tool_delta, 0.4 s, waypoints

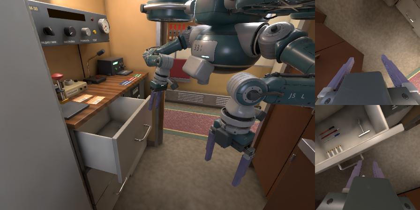R -15 329 644, -22 97 7, 71 11 69, 30. L 180 326 277, 0 100 0, -49 0 87, 80. Camera 1090, 1 44 90, 100 -2 0

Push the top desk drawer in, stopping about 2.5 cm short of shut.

R546473522501499497500 L500500500
